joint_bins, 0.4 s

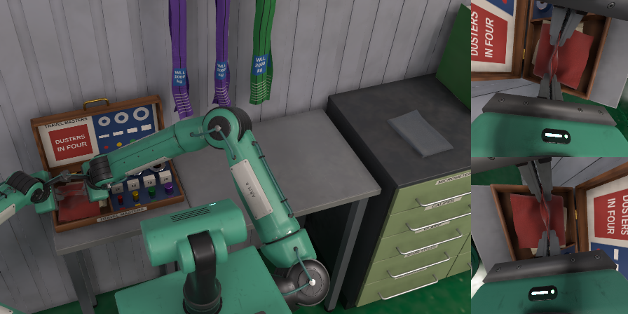R joints 126 -5 -130 87 -82 36 0, 661 142 75, 52 25 -81, 85 -4 53, 3. L joints 119 51 -121 106 95 -42 -46, 668 222 76, 48 -35 -80, -85 6 -53, 3. Torso joints 461. Base. Camera -485 195 1282, 64 -30 -70, -40 -92 3

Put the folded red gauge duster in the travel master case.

123 127 129 143 75 131 175 1 125 136 121 144 90 145 153 0 128 128 128 128
